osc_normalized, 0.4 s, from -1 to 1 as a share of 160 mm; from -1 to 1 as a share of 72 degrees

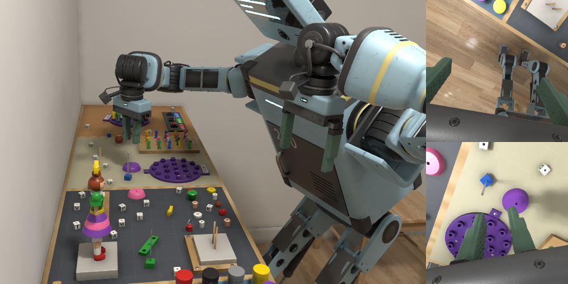R 460 -328 123, -1 -1 -100, 40 -92 0, 28. L 321 245 280, 0 0 -100, 0 -100 0, 110. Base. Camera 876 809 576, -49 -80 -35, -86 50 8

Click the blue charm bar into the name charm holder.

[0.104, 0.117, -0.049, -0.003, -0.001, 0.044, 0.49, 0.000, 0.000, 0.000, 0.000, 0.000, 0.000, -1.00, 0.000, 0.000, 0.000]
